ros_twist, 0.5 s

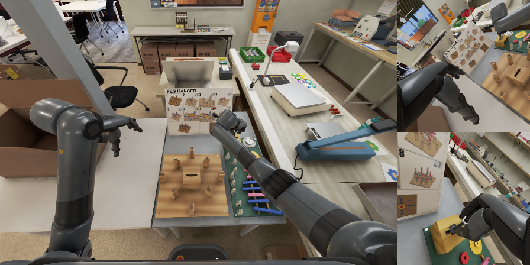R 696 -211 115, 4 -6 -100, 61 -79 7, 20, tips 17 28 123, 25 65 125, 6 65 124, -13 41 67. L 459 254 342, -1 1 -100, -94 34 1, 96, tips 17 13 122, 29 -106 123, 6 -107 125, -18 -107 121. Base. Head 0 49. Camera 128 0 759, 66 0 -75, 0 -100 0

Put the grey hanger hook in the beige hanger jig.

right_twist: {linear: {x: 0.001, y: 0.008, z: -0.034}, angular: {x: 0.00, y: 0.00, z: 0.00}}
right_gripper: {position: 0.020}
right_thumb: {thumb_x: 0.000, thumb_y: 0.000, thumb_z: 0.000}
right_index: {index_x: 0.000, index_y: 0.000, index_z: 0.000}
right_middle: {middle_x: 0.000, middle_y: 0.000, middle_z: 0.000}
right_ring: {ring_x: 0.000, ring_y: 0.000, ring_z: 0.000}
left_twist: {linear: {x: 0.000, y: 0.000, z: 0.000}, angular: {x: 0.00, y: 0.00, z: 0.00}}
left_gripper: {position: 0.096}
left_thumb: {thumb_x: 0.000, thumb_y: 0.000, thumb_z: 0.000}
left_index: {index_x: 0.000, index_y: 0.000, index_z: 0.000}
left_middle: {middle_x: 0.000, middle_y: 0.000, middle_z: 0.000}
left_ring: {ring_x: 0.000, ring_y: 0.000, ring_z: 0.000}
cmd_vel: {linear: {x: 0.000, y: 0.000}, angular: {z: 0.000}}
head: {pan: 0.00, tilt: 0.00}
